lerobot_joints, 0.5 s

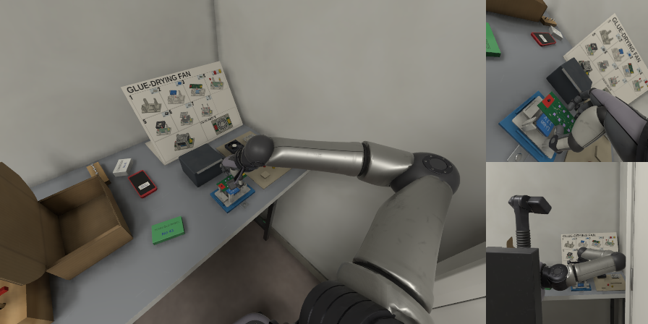R joints 129 71 55 124 -103 -56 43, 472 -180 70, 0 -1 -100, 97 25 0, 21, tips 14 16 91, 14 61 92, 5 38 53, -8 36 47. Torso joints 636. Base. Head -27 44. Camera 123 -39 513, 64 -33 -70, -46 -89 0
{"j1.pos": 128.5, "j2.pos": 71.0, "j3.pos": 55.1, "j4.pos": 124.1, "j5.pos": -103.5, "j6.pos": -56.1, "j7.pos": 42.7, "grip.pos": 26, "thumb_x.pos": 14.1, "thumb_y.pos": 15.6, "thumb_z.pos": 91.1, "index_x.pos": 14.0, "index_y.pos": 60.8, "index_z.pos": 92.1, "middle_x.pos": 5.3, "middle_y.pos": 38.1, "middle_z.pos": 52.8, "ring_x.pos": -8.4, "ring_y.pos": 35.8, "ring_z.pos": 46.6, "t1.pos": 636.2, "forward.pos": 0.0, "left.pos": 0.0, "turn_left.pos": 0.0, "pan.pos": -27.3, "tilt.pos": 44.1}

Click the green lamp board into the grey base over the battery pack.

{"j1.pos": 125.6, "j2.pos": 70.8, "j3.pos": 52.6, "j4.pos": 124.8, "j5.pos": -108.6, "j6.pos": -52.6, "j7.pos": 45.7, "grip.pos": 8, "thumb_x.pos": 13.9, "thumb_y.pos": 23.9, "thumb_z.pos": 88.6, "index_x.pos": 15.2, "index_y.pos": 51.4, "index_z.pos": 88.6, "middle_x.pos": 5.3, "middle_y.pos": 38.1, "middle_z.pos": 52.7, "ring_x.pos": -8.4, "ring_y.pos": 35.4, "ring_z.pos": 46.9, "t1.pos": 636.3, "forward.pos": 0.0, "left.pos": -0.1, "turn_left.pos": 0.0, "pan.pos": -27.3, "tilt.pos": 44.1}
